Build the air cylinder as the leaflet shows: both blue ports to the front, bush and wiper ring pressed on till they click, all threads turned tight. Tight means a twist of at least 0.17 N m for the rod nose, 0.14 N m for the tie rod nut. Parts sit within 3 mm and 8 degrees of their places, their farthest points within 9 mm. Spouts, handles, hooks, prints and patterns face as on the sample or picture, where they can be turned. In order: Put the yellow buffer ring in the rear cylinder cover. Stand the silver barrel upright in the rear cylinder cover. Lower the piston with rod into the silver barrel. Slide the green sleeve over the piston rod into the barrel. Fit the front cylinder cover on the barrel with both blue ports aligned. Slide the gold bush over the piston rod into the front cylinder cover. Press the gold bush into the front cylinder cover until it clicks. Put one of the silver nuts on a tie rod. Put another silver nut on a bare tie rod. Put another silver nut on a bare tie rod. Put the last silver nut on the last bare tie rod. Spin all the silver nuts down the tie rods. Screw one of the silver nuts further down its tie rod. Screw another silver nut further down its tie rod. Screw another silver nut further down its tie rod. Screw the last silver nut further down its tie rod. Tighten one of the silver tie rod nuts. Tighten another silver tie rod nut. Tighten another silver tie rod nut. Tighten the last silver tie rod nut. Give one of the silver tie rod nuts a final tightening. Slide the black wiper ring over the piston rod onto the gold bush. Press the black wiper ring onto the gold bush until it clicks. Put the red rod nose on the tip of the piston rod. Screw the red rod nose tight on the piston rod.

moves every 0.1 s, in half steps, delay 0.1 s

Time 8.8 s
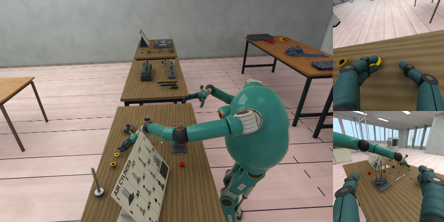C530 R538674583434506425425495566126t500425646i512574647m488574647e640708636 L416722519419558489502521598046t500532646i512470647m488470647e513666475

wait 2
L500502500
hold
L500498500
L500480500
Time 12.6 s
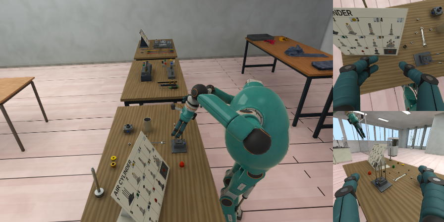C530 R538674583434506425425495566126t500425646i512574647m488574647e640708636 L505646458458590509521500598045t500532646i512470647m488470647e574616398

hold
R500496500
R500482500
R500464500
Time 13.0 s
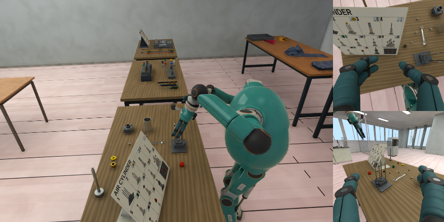C530 R538674583434506425425495566126t500425646i512574647m488574647e640708636 L505646458458590509521500598045t500532646i512470647m488470647e574616398

R500436500
R500414500
R500402500
R500408500
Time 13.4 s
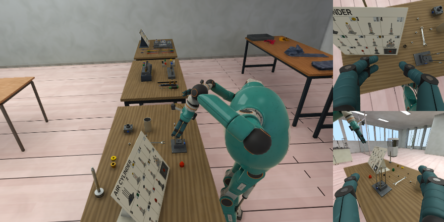C530 R538661583434506425425494566126t500425646i512574647m488574647e634701642 L505646458458590509521500598045t500532646i512470647m488470647e574616398

R500428500
R500452500
R500476500
hold
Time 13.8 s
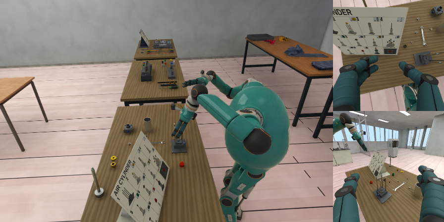C530 R538644582434507425425495566126t500425646i512574647m488574647e627691648 L505646458458590509521500598045t500532646i512470647m488470647e574616398

hold
hold
R498500502
R496498504504502502500
R492494505507506509500
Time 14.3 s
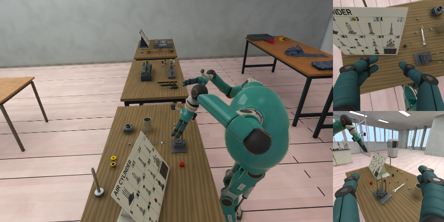C530 R538643583434506425425495566126t500425646i512574647m488574647e626691648 L505646458458590509521500598045t500532646i512470647m488470647e574616398

R483488509511510515500e499488508
R479484515515512521500e501480512
R474478520520514528500e501476514
R470472524526518534500e501472516
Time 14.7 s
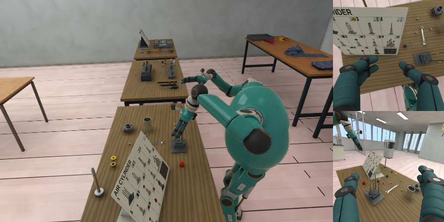C530 R534641585429505430431481570126t500425646i512574647m488574647e626688650 L505646458458590509521500598045t500532646i512470647m488470647e574616398

R468462528531520540500e501464518
R470454528537522547500e501460518
R474444528544522551500e503456518
R480434527550524558500e505450520
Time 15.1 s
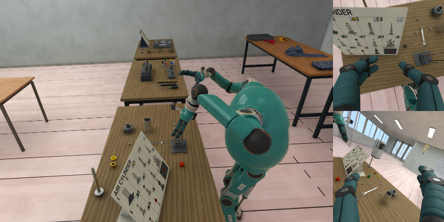C530 R527633591419497442452447570126t500425646i512574647m488574647e626681654 L505646458458590509521500598045t500532646i512470647m488470647e574616398

R488426523556524564500e507446521
R497424516563522569500e509444519
R508418507569522573500e511440517
R520416495575522578500e515436515
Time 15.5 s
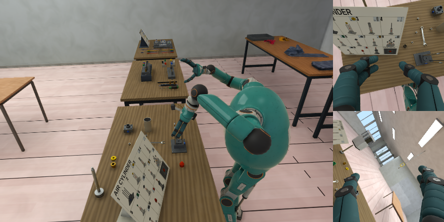C530 R525614596415477453505407536126t500425646i512574647m488574647e628665659 L505646458458590509521500598045t500532646i512470647m488470647e574616398

R531424482581518578500
R542434469585516578500
R551452460590514581500
R556472452594510581500
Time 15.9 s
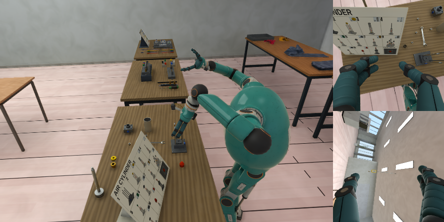C530 R531599592425462446555418482126t500425646i512574647m488574647e631654661 L505646458458590509521500598045t500532646i512470647m488470647e574616397

R556496448599506579500e534434502
R556520450603504578500
R553546462605500572500
R548564477608496566500
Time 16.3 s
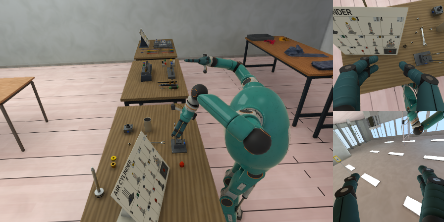C530 R544598581442471424581494441126t500425646i512574647m488574647e638639662 L505646458458590509521500598045t500532646i512470647m488470647e574616398

R542582497606494560500
R535592519607490552500e549446483
R531596542605488544500e550448480
R529592568604488536500e550456478
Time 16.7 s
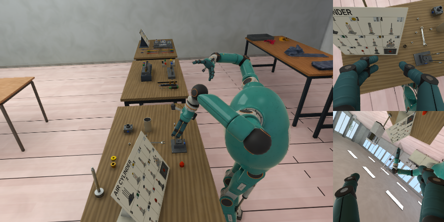C530 R553615579450514415567568472126t500425646i512574647m488574647e648627659 L505646458458590509521500598045t500532646i512470647m488470647e574616398

R528586588600488525500e548462477
R529574604593490517500
R534562617590490508500
R539548621582492502500
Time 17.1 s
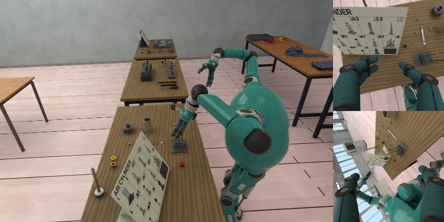C530 R560637601448565445549576543126t500425646i512574647m488574647e662616652 L505646458458590509521500598045t500532646i512470647m488470647e574616398

R544534619574496497500e540484477
R546522614567498493500
R549510606559498488500
R549504598553500486500e528492480
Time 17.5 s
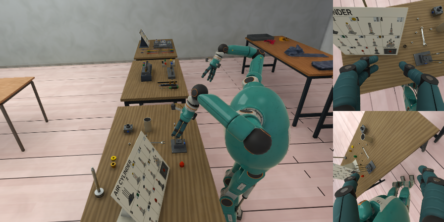C530 R569644624450585480548546575126t500425646i512574647m488574647e669614648 L505646458458590509521500598045t500532646i512470647m488470647e574616397

R548496584543502487500e525496484
R545494569535504488500e521498485
R538492557529504490500e519498487
R531496542523504490500e511498493
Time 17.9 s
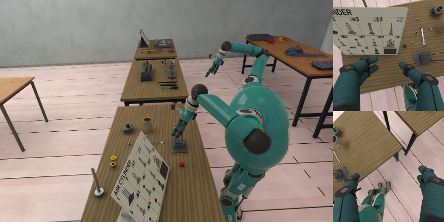C530 R580644644459590511552513585126t500425646i512574647m488574647e676612643 L505646458458590509521500598045t500532646i512470647m488470647e574616397

R522494530515502493500e508498495
R513496517508502497500
hold
hold
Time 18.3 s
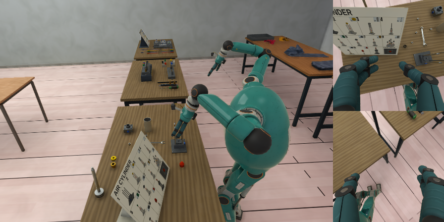C530 R585643652464591522554500584126t500425646i512574647m488574647e678612642 L505646458458590509521500598045t500532646i512470647m488470647e574616397

hold
hold
hold
B502496502
B506489504
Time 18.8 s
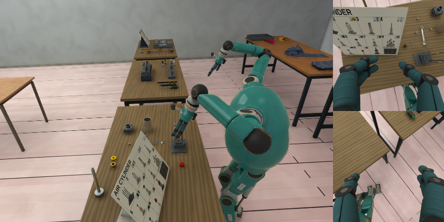C530 R585643652464590523554500584126t500425646i512574647m488574647e678612643 L505646458458590509521500598045t500532646i512470647m488470647e574616398

B510481507
B514474509
B517470511
B517469511
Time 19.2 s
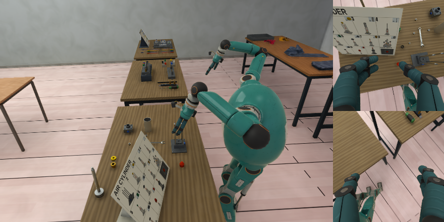C530 R581643661464590522552500585126t500425646i512574647m488574647e675612651 L506646465458590508519500598045t500532646i512470647m488470647e575616405

B517470511
B516472511
B513476509
B509483506
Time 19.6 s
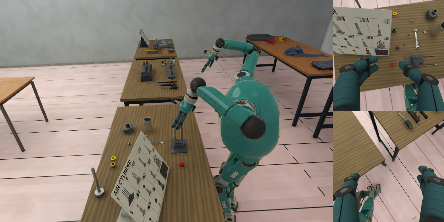C530 R574643676463591520549500587126t500425646i512574647m488574647e667612671 L506646478458590506515500599045t500532646i512470647m488470647e578616421

B505491504
hold
hold
hold
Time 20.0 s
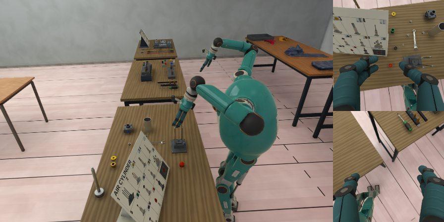C530 R573643678463591520548500588126t500425646i512574647m488574647e666612674 L506646479458590506515500599045t500532646i512470647m488470647e578616424

hold
hold
hold
hold
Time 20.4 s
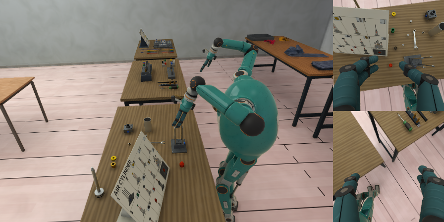C530 R573643678463591520548500588126t500425646i512574647m488574647e666612674 L506646479458590506515500599045t500532646i512470647m488470647e578616423

L482490501500498502500t500502500i500497500m500497500
L458480508499498504500
L433478515497498506500
L415478518497496508500i500499500m500499500
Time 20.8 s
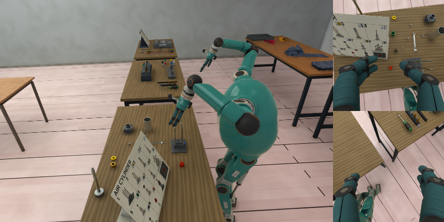C530 R573643678463590520548500588126t500425646i512574647m488574647e666612674 L497642480455589505513501599049t500534646i512467647m488467647e569616425

L404486521497494508500
L400496524497494508500
L401506527496494512500
L401514527494492515500
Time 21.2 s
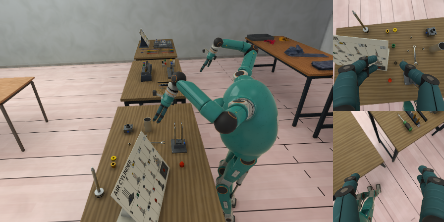C530 R573643678463591520548500588126t500425646i512574647m488574647e666612674 L478641485452587502510504599050t500534646i512467647m488467647e554618431

L401520527494490515500e436514540
L403522527496492516500
L403524527494494513500
L403528527494494511500
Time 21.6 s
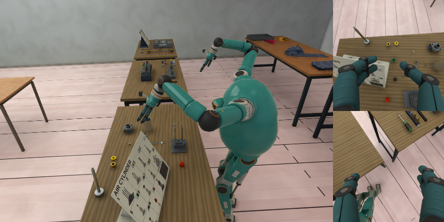C530 R573643678463590520548500588126t500425646i512574647m488574647e666612674 L457645490443582495503508600050t500534646i512467647m488467647e539621440

L403528527496494512500
L403528527496494512500
L405536527494494513500
L412544526494492515500
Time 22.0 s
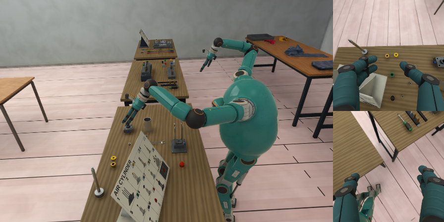C530 R573643678463591520548500588126t500425646i512574647m488574647e666612674 L435651496438578489497512599050t500534646i512467647m488467647e526626453

L418556523494492515500
L425566520494492513500
L437578517494492513500
L449590515494494513500
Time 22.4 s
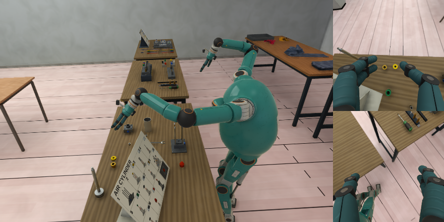C530 R573643678463591520548500588126t500425646i512574647m488574647e666612674 L418664500432571481489516598050t500534646i512467647m488467647e517633466

L462598511494494511500
L475602507496494512500
L487604504496494512500
L496606501495494509500
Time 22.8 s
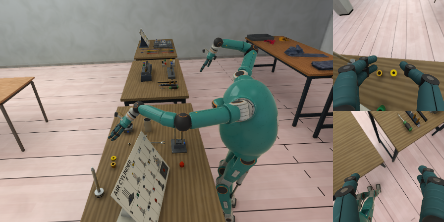C530 R573643678463591520548500588126t500425646i512574647m488574647e666612674 L410686502427564475483518597050t500534646i512467647m488467647e514644474

L500600502495496509500
L502588502495496507500
L502566502497496506500
L502542502499498504500
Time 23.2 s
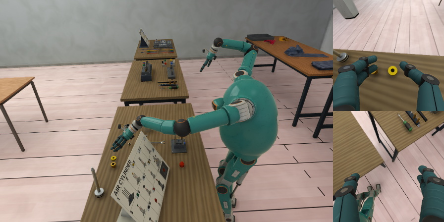C530 R573643678463591520548500588126t500425646i512574647m488574647e666612674 L410706503425559470478521595050t500534646i512467647m488467647e513656477

L500522498
hold
hold
hold
L494516499t500497500i500502500m500502500
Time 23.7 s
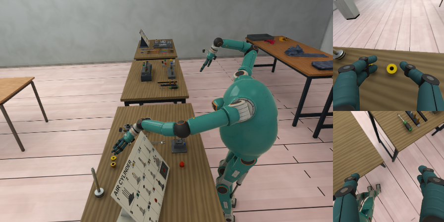C530 R573643678463590520548500588126t500425646i512574647m488574647e666612674 L410710502424558469477521595050t500534646i512467647m488467647e513659479

L486532496t500493499i500505499m500505499
L484548496498498502500t500497499i500503499m500503499
L484552498t500501500i500501500m500501500
L490546499i500499501m500499501
